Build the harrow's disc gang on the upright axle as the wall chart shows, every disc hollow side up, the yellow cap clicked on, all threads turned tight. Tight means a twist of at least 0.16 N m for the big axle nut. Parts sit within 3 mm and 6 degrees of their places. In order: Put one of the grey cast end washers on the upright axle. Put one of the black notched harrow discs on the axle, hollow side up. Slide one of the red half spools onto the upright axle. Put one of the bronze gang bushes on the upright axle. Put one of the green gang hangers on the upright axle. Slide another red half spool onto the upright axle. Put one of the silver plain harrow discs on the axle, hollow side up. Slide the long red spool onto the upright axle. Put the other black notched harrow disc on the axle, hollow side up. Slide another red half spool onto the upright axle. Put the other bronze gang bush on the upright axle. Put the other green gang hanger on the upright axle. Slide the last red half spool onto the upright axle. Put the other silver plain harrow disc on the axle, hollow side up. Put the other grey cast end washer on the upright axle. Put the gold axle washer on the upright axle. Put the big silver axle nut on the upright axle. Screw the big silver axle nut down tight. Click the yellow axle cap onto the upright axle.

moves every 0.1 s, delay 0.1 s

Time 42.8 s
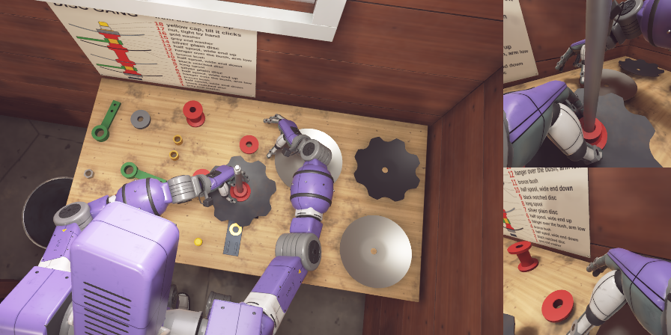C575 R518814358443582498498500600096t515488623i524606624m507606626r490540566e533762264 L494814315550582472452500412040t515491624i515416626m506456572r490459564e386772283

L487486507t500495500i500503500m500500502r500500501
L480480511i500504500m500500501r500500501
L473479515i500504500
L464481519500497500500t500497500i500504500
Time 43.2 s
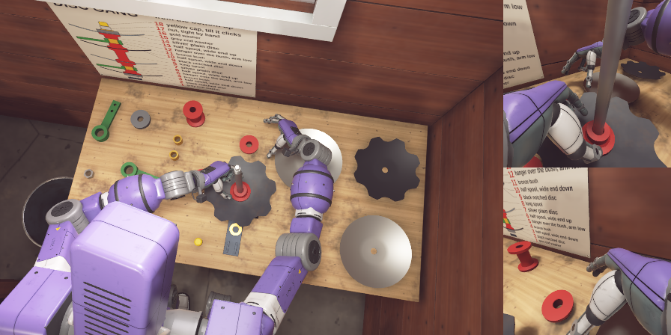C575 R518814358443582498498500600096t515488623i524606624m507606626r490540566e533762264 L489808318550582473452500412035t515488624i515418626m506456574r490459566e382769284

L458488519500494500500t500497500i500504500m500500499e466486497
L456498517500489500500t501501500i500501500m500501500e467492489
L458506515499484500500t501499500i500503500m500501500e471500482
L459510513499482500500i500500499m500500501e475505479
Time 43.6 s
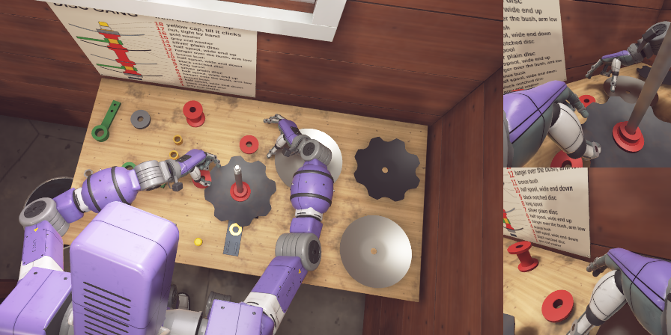C575 R518814358443582498498500600096t515488623i524606624m507606626r490540566e533762264 L471803326553582478461500408030t515485624i515422626m506456574r490459566e368764283

L460511512500482500500t500499500i500500499e478505478
L461511512501483500500i500499500
L461511512500483500500
L460511511500482500500
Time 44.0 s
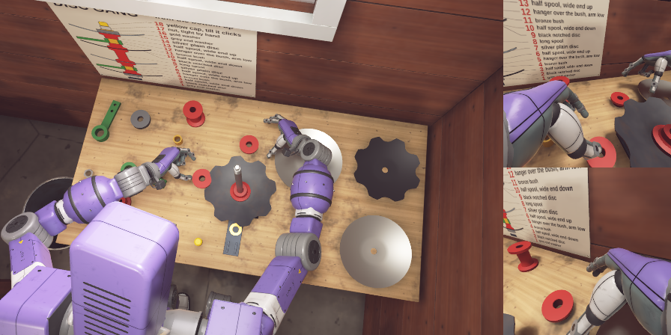C575 R518814358443582498498500600096t515488623i524606624m507606626r490540566e533762264 L453808332557582493487500401030t515485624i515422625m506457575r490460566e358766273

L460511512500481500500
L461511512500482500500
L462511512500483500500e490502486
L467509510500485501500e493501489
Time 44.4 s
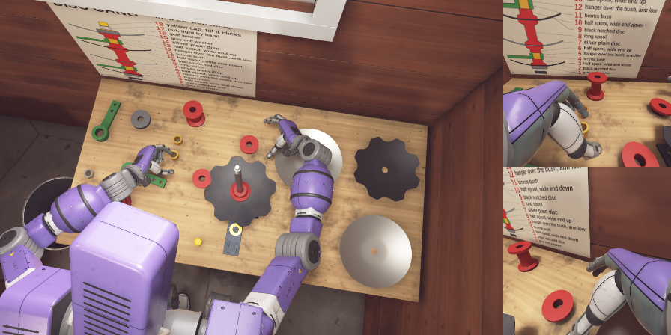C575 R518814358443582498498500600096t515488623i524606624m507606626r490540566e533762264 L434813339557582510517499402030t515485625i515422625m506457575r490460566e351767263

L472508509500487501500e495502490
L480505507501490500500e498502493
L487504504500494500500
L494502501500497500500
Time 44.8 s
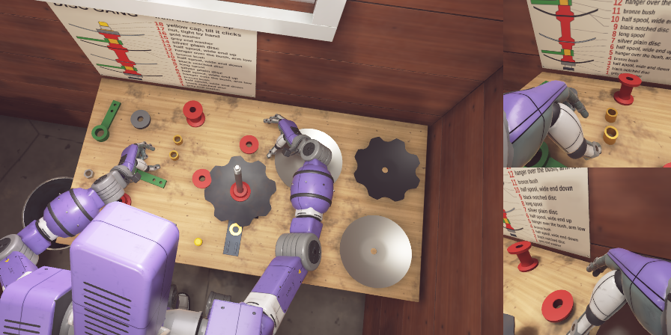C575 R518814358443582498498500600096t515488623i524606624m507606626r490540566e533762264 L423816342554582519533500406030t515485625i515422625m506457575r490460566e349768260

L499501500
hold
hold
L508504503
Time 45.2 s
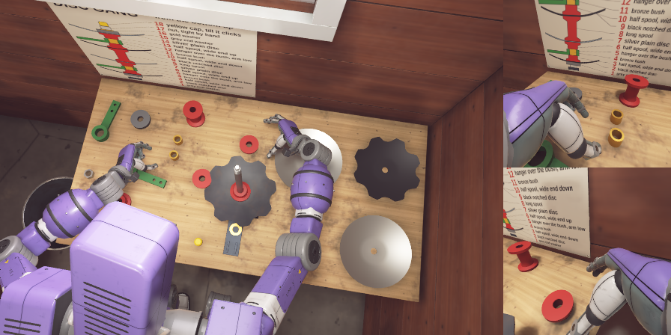C575 R518814358443582498498500600096t515488623i524606624m507606626r490540566e533762264 L422816343554582521536500407030t515485625i515422625m506457575r490460566e349768259

L517508506t500497500i500503500
L524513509t500495500i500505500
L527516510500500501500t500499500i500502500
L523518509t500495499i500505499m500500499r500500499
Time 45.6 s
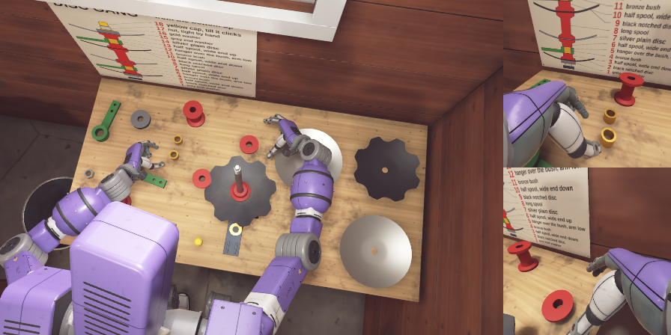C575 R518814358443582498498500600096t515488623i524606624m507606626r490540566e533762264 L428819345554582520536500407027t515483625i515425625m506457575r490460566e355772262

L517520506t500498500i500502500r500501500
L511519503t500496500i500505500
L506515502t500497500
L503509501t500496500i500504500
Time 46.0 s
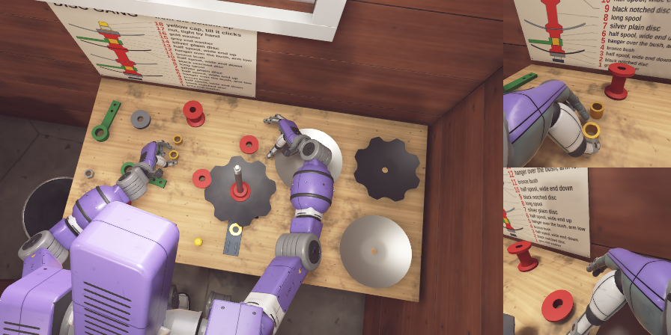C575 R518814358443582498498500600096t515488623i524606624m507606626r490540566e533762264 L436828348553582520536500407021t516479624i515429625m506457574r490460566e366778263

Lt499496500i499505500m500500501r500499500
Lt499496500
Lt500496500i500505500
Lt500499500i500502500
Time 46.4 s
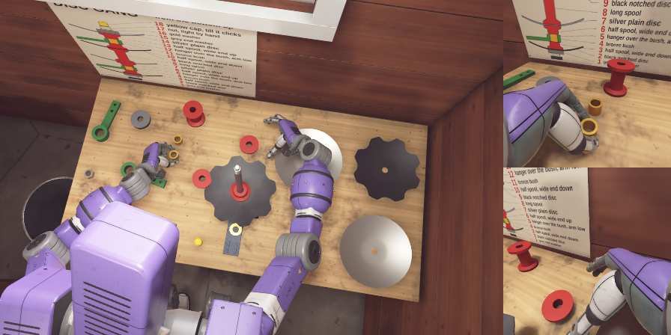C575 R518814358443582498498500600096t515488623i524606624m507606626r490540566e533762264 L437830348553582520536500407015t515475624i515433626m506457574r490460566e367779263

Lt500494499i501507498m500500499r500500499
Lt501488497i502513496m500500497r500500497
Lt501484496i502516495
L500499500m500500497r500500497
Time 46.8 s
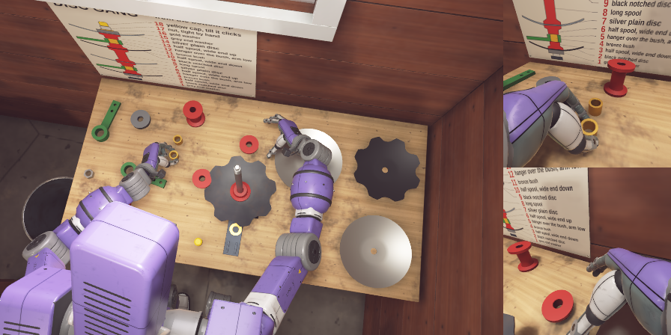C575 R518814358443582498498500600096t515488623i524606624m507606626r490540566e533762264 L437830348553582520536500407013t515474624i515435625m506457573r490459564e367779263

L500491500t501484496m500500497r500500497e495495504
L500480500m500500497
L502467499500501500500t502484496m500500497r500500497
L506458496m500500497r500499497
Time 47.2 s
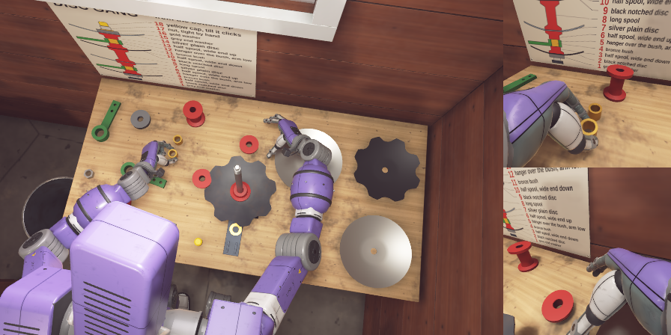C575 R518814358443582498498500600096t515488623i524606624m507606626r490540566e533762264 L437822348553582520535500406013t515474624i515435625m507457569r490459561e364776265

L512453493500502500500e494488511
L518450490500504500500m500500497r500499497e497488514
L522451488500505500500e502490516
L524452486500506500500m500500497r500499498
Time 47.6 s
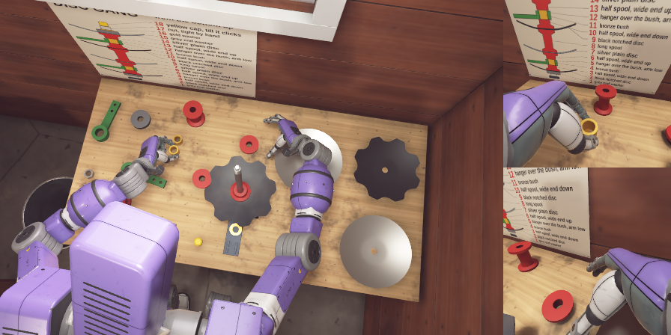C575 R518814358443582498498500600096t515488623i524606624m507606626r490540566e533762264 L443804345554582519532500405013t515473624i515435625m507456566r490458557e362773269

L525452485499506500500
L525451486499506500500
L525452486500505500500m500499499e517490523
L525453486500505500500e520488524
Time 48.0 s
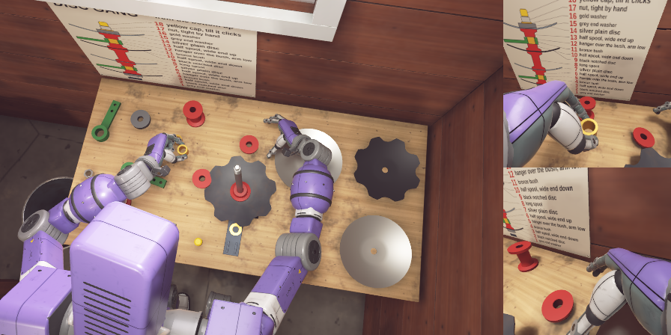C575 R518814358443582498498500600096t515488623i524606624m507606626r490540566e533762264 L454782338555582514524500403013t515473624i515435625m507456564r490457556e367769277

L525454486500506500500e523487524
L526452486500506499500e527484526
L525453486499505500500e529482526
L524453486499505500500e531479524
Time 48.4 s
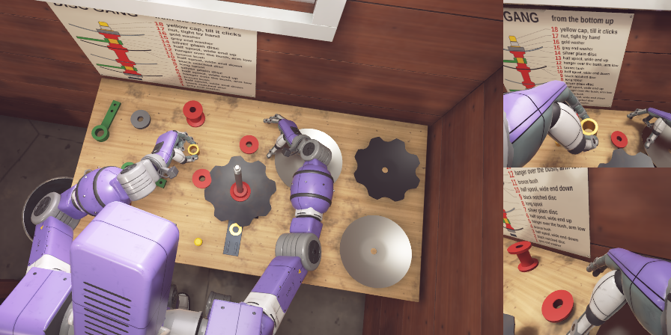C575 R518814358443582498498500600096t515488623i524606624m507606626r490540566e533762264 L465762332557582510516500401013t515473624i515435625m507456563r490457556e377764287

L525453486500505500500e533476523
L525456486500505500500
L529460483500506500500
L532468481500505500500e533472515
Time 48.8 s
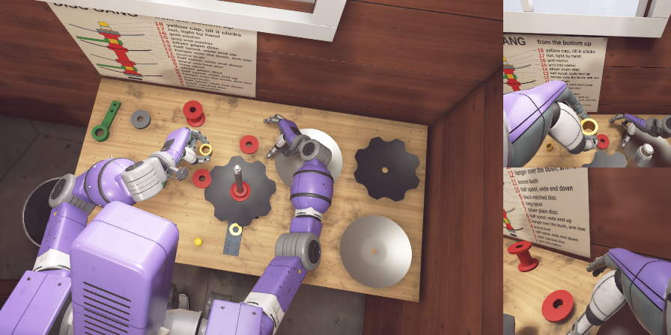C575 R518814358443582498498500600096t515488623i524606624m507606626r490540566e533762264 L476742325557582505509500400013t515473624i515435625m507456563r490457556e391754297

L533482480500504500500e523471513
L533491480500504500500e517472511
L526499485500503499500e511479507
L517502490e505485504
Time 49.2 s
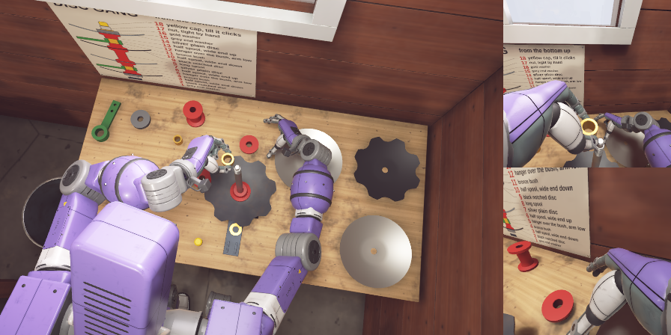C575 R518814358443582498498500600096t515488623i524606624m507606626r490540566e533762264 L490735317557582502503500400013t515473624i515435625m507456563r490457556e403741303

L508502495t503484496m500499500e502492502
L503501498
L500501500
hold
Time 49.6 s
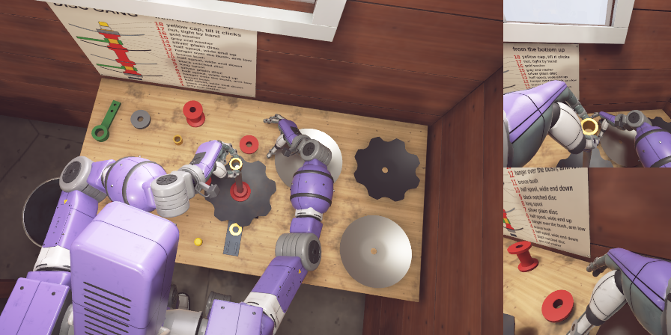C575 R518814358443582498498500600096t515488623i524606624m507606626r490540566e533762264 L494736315558582501502500400013t516473624i515435625m507455563r490457556e404737304

hold
hold
L501504500497500502500e501496501
L502508500495500503500e500493502
L502512500496500502500e495493502
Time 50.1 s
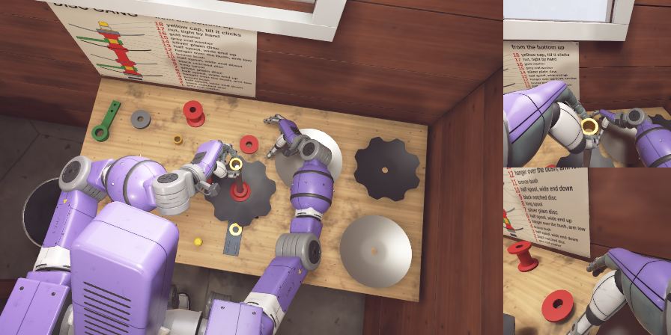C575 R518814358443582498498500600096t515488623i524606624m507606626r490540566e533762264 L494737315556583499502497400013t516473624i515435625m507455563r490457556e404737304

L500515501e491496501
L499518500e492503499
L499521500e493510498
L500530499e493516496
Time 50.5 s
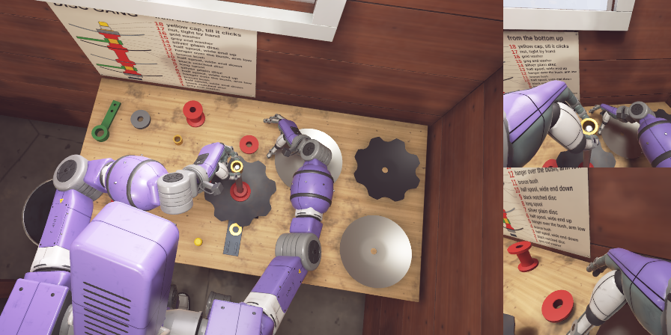C575 R518814358443582498498500600096t515488623i524606624m507606626r490540566e533762264 L494744315555583497502495400013t516473624i515435625m507455563r490457556e402736305

L500537499
L500546499
L500551499
L500553499e489525488
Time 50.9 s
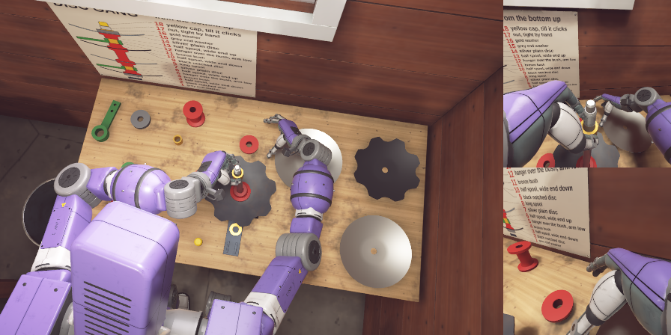C575 R518814358443582498498500600096t515488623i524606624m507606626r490540566e533762264 L494764315555583497502495400013t516473624i515434625m507455563r490457556e397748301

L500556499e489524487
L500554500e491524486
L499555499e493525485
L500551499e495522486
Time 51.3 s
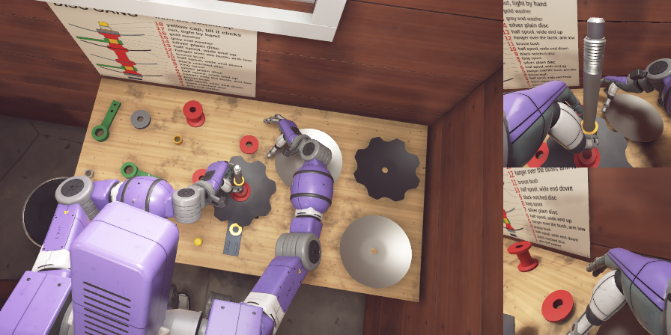C575 R518814358443582498498500600096t515488623i524606624m507606626r490540566e533762264 L494785315555583497502495400013t516473624i515434625m507455563r490457556e394756296

L500545499e497518487
L500535499
L500526499
L500518499
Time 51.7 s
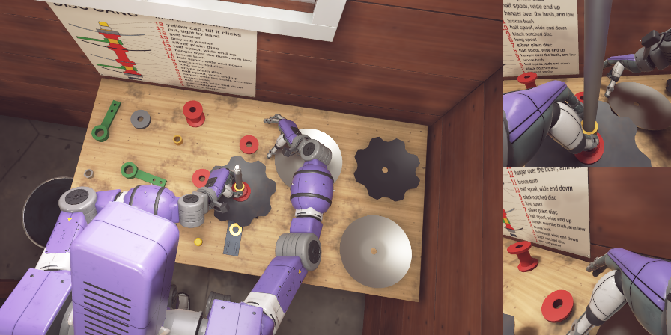C575 R518814358443582498498500600096t515488623i524606624m507606626r490540566e533762264 L494803315555583497502495400013t516473624i515434625m507455563r490457556e392764291

L500512499t501489497i502512497
L500507499t500496499i500504499
L500503500t500501500i500499500
L500501500t500502500i500499500
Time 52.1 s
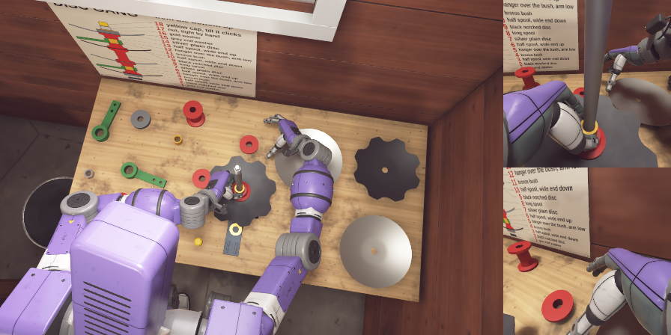C575 R518814358443582498498500600096t515488623i524606624m507606626r490540566e533762264 L494808315555583497502495400014t515473624i515433625m507455563r490457556e392766289

Lt500502500i500499500
Lt500502500i500498500
Lt500505500i500495500m500501502r500501502
Lt500509500i500490500m500501505r500501505
Li500492500m500500506r500502506
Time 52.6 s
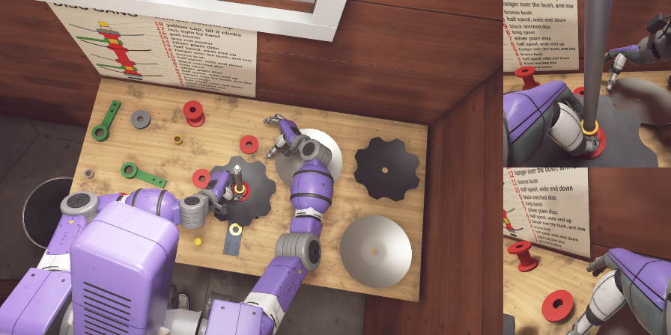C575 R518814358443582498498500600096t515488623i524606624m507606626r490540566e533762264 L494808315555583497502495400022t515479624i515427626m507456565r490458558e392767289

Lm500500506r500502506
Lm500500506r500501505
L498498500
L492492500m499501503r500500502
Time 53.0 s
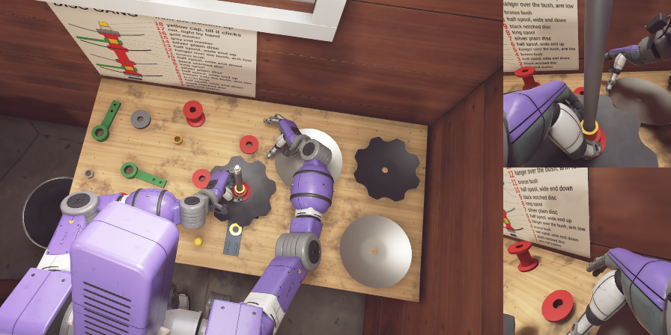C575 R518814358443582498498500600096t515488623i524606624m507606626r490540566e533762264 L494807315555583497502495400030t515484624i515422625m507456572r490460565e392767289

L484485501t500504500i501496500r500500501
L474479502t499509500i500491500m500501501e475486506
L466478502500499500500t500510500i500490500e468484504
L457483503500496500500e461487497
